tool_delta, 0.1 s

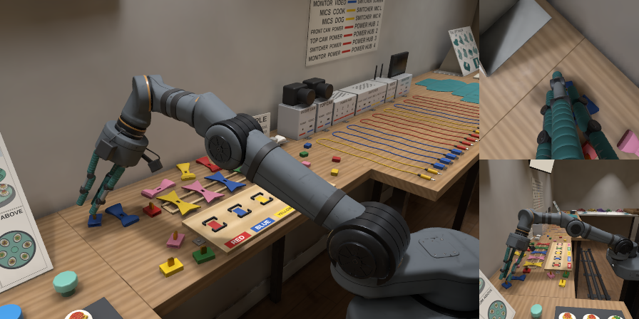R -345 464 747, -52 85 -12, -61 -27 75, 27. Base. Camera 1383, 0 43 91, 100 0 0

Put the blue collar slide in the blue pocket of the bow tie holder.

R497502504500500500500 B500500500
